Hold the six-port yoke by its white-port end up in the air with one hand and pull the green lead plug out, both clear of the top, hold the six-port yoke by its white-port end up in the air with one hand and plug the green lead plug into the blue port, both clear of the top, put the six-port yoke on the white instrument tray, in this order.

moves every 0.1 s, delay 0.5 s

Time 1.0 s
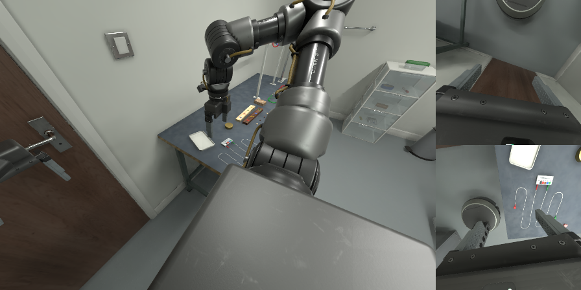C544 R499593366500600500548500588110e559506359 L396582286500600500452500412110e420491223

hold
R500502500 L500502500
R500508500e500508500 L500508500e500508500
R500517500e500517500 L500517500e500517500
R500525500e500524500 L500525499e499524500
R500528500e499527502 L500529500e498526500
R500527500e499526502 L500528500e498525501
R500524499e500524501 L500524500e500523500
R500523499e500523500 L500522499e500523500
R500522499e500523500 L500522499e501523500
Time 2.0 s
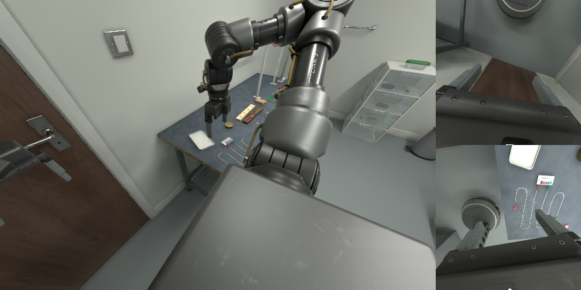C544 R499594366500600500548500588110e559508360 L396583286500600500452500412110e419492224

R500522500e500523500 L500522500e500523500
R500522500e500522499 L499522500e501522500
R500518500e501520498 L500518500e502521499
R500511500e501514497 L500511499e502515498
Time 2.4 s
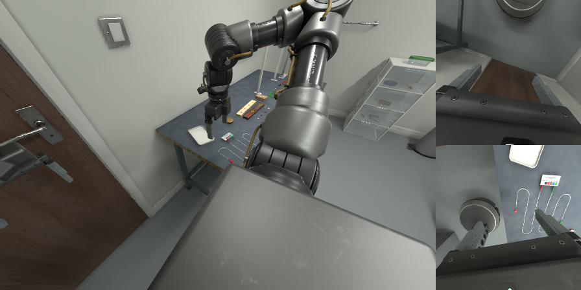C544 R500595366500600500548500587110e559507360 L396584286500600500452500412110e419491224

hold
hold
L500500500
hold
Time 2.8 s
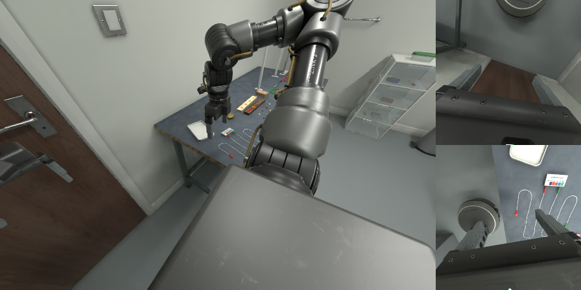C544 R500595366500600500548500588110e559508360 L396584286500600500452500412110e419492224

hold
R501502502500498499500 L504500502501498498500
R501503505500494498491 L510500504501496496500
R503507510500489497500e490494500 L519500509502492492500
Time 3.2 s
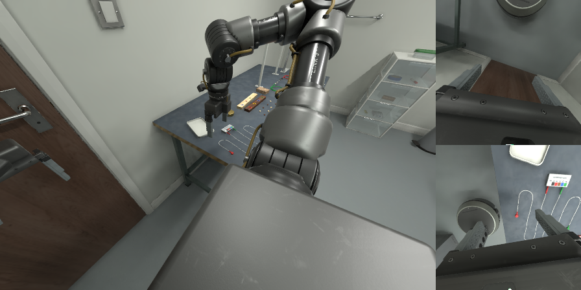C544 R499593366500600500548500588110e559506360 L396582286500600500452500412110e419490223

R503510514501485496483e486489498 L527500513503490489500
R505512517501482495500e484491500 L532498517505487486500
R505511519501480495491e484496503 L535497517505486485500
R505511520501480495500 L535496518505486484500
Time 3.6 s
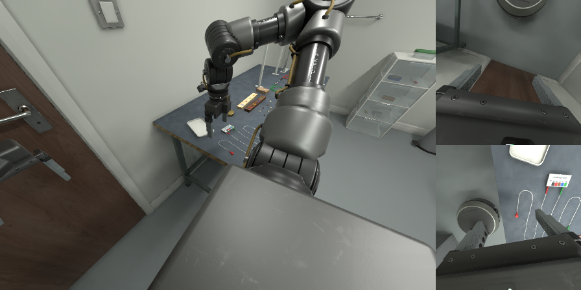C544 R500593367500600500547500588110e558506360 L397582286501600501453501412110e418491223

R505512520501480495491 L535497518505486485500
R505513519501480495500 L535497518505486485500
R505512519501480495491 L535497518505486485500
R505512519501480495500 L535496518505486484500
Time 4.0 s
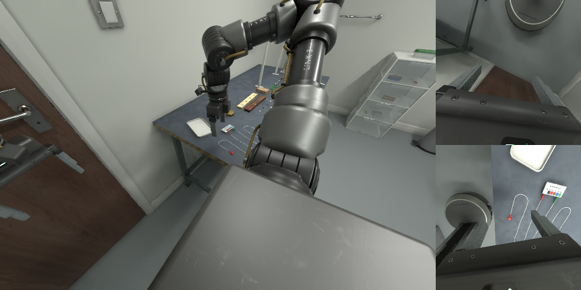C544 R501598373507600501525497597084e552503360 L409581292518598508470513406110e412494221

R505512520501480494492 L534496519505486485500
R505512520501480494500 L534496519505486485500
R505512521501480495494 L534495519506486485500
R504512520501480495500 L534495518506486484500
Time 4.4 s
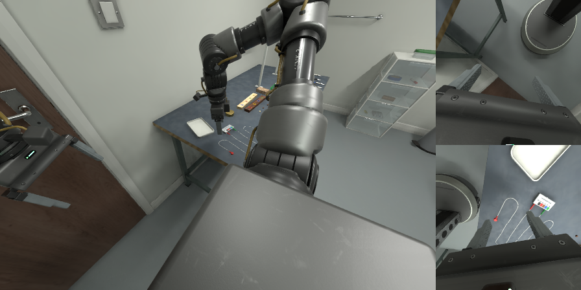C544 R503603381512599505498495600066e547504362 L423580299534592518491523403110e404500219

R504512520501480495500 L533495518505486485500
R504511519501480495500 L533496518505486485500
R504511520501480495500 L533496519505486485500
R504511520501480495500 L532495518505486485500
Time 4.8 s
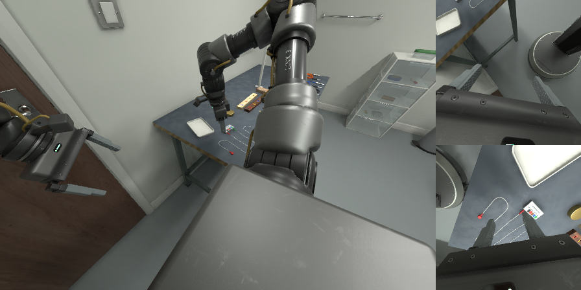C544 R505607388518598510471496596052e542506364 L436579307547583532514528405110e397509218

R504511518501482495500 L529495517505488486500
R503508514501486497500 L523496513504490489500
R502506509501491498500 L516498508503493493500
R501502505501495499500 L507498503
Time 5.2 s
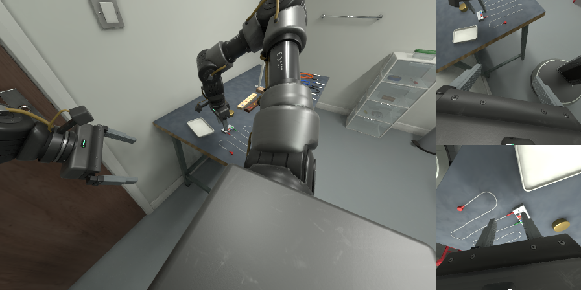C544 R507611395521597515449497586052e538508366 L447577313554572545535529411110e392518220

hold
L499499500500500499500
hold
hold
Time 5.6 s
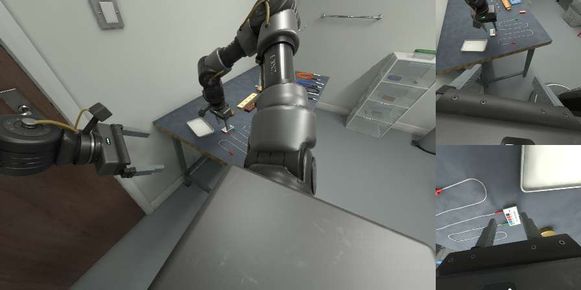C544 R508615402522595520432500573052e535509367 L457576319557559557553527419110e390526222

R500505500
R501511500
R501518501
R500521501
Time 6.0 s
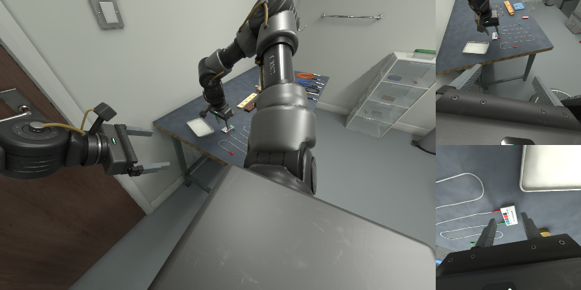C544 R508616403522595522430500571052e535509368 L458575319557558558555526420110e390526223

R500519501
R500513500
R500506500
hold
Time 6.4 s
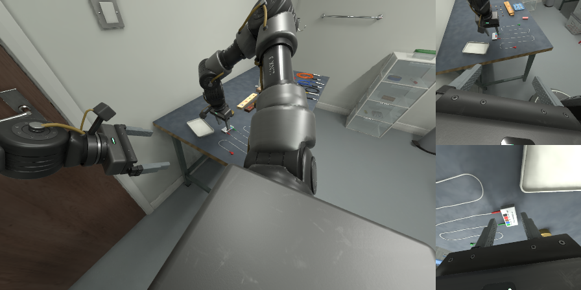C544 R508618403522595522430500571052e534512369 L458575320557558558555526420110e390526223

R500500500
R500500500500500500460
R500500500500500500460
R500500499500500500460
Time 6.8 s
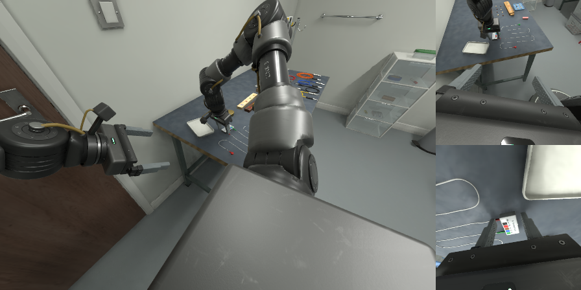C544 R508625403522595522430500571052e533515371 L458575319557558558555526420110e390526222

R500499499500500500460
R500499500500500500465
hold
R500500500
hold
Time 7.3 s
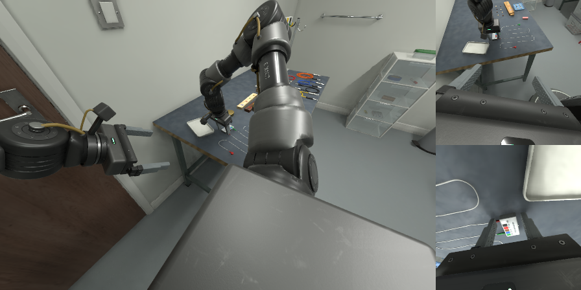C544 R508625403522595522430500571042e533515371 L458575319557558558555526420110e390526222

hold
hold
hold
hold
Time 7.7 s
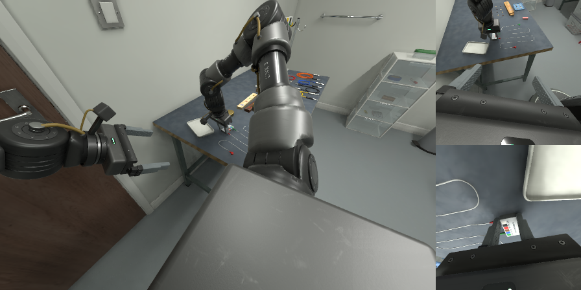C544 R508625403522595522430500571034e533515371 L458575319557558558555526420110e390526222

R499492498500502500500 L501500500500500500491
R497483495500505501500 L502500501500500500481
R493470489501511501500 L503500501501499499500
R491462484501516502500 L504499502501498498484
R488461480501519502500 L506499502501497497500
R487467478501520502500 L507498504501497496489
R486476477501521502500 L509498505501496496500
R485481477501521502500 L510498506501495495490
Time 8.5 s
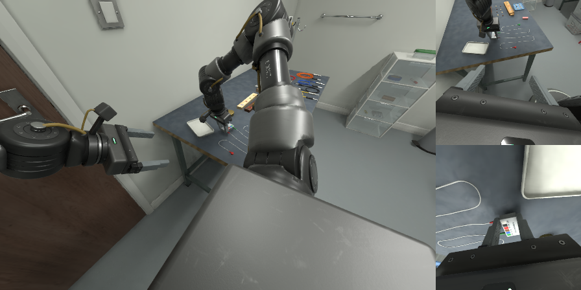C544 R507620401522595521434499576034e533512369 L459575320557558559555526421091e390527223

R485484477501521502500 L512498506502495495500
R486484476501521502500 L512498506502495494489
R485484476501521503500 L512498507502495494500
R485484476501521503500 L512498507502494494489
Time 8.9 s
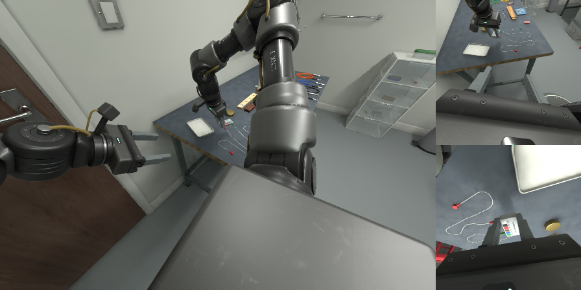C544 R502607393524596516456496590034e532504365 L461575322557554562559524423069e390529224

R485485476501521502500 L512498507502494495500
R485484477501521502500 L513498507502494494489
R484484477501521502500 L512498507502495494500e505508509
R485484477501521503500 L512499508502495494500e505508509
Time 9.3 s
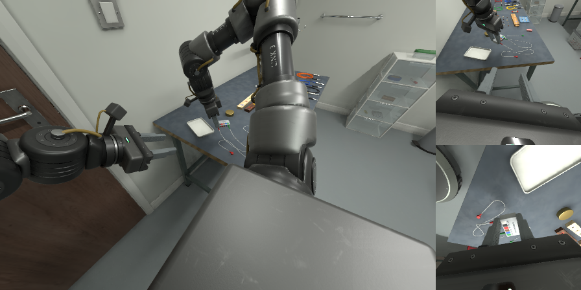C544 R496600383525596510486493599034e529500362 L466574324556548567567521429041e390532226

R485484476501521503500 L513502510502495496500
R485484476501521503500 L513506512502496497500
R485484476501521502500 L512509513501498498500
R484485477501521502500 L509511512500499498497
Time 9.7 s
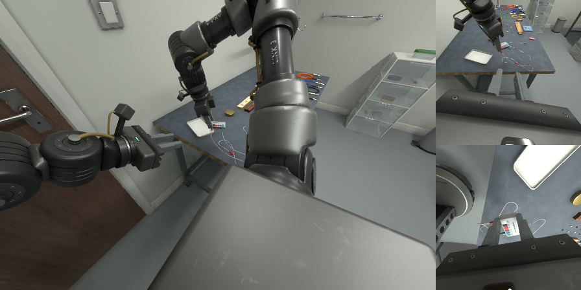C544 R491594375525597506511491599034e527497359 L470574327555543572573518434026e392536229

R484485478500520503500 L508511511500499499497
R486486479500519503500 L507510509
R490489483500515502500 L506508508
R493492489501510501500 L505506506
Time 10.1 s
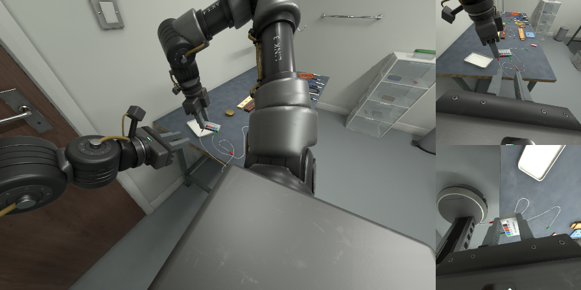C544 R484588365522598501542490590034e526493356 L476576332553539575577515438026e395540234

R495496494 L503504504
R498498498 L502503502
hold
hold
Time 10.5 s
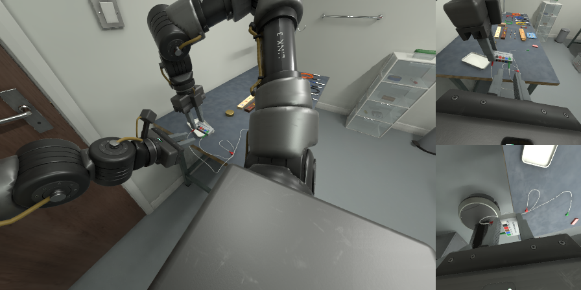C544 R480583358519598497560491579034e526491354 L478579335553538576577515438023e397543238

hold
hold
hold
hold
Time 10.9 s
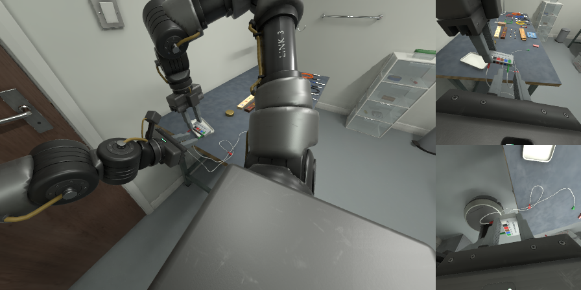C544 R479582357518598497563491577034e525491354 L479581336553538576577515439023e398544239

hold
hold
hold
hold
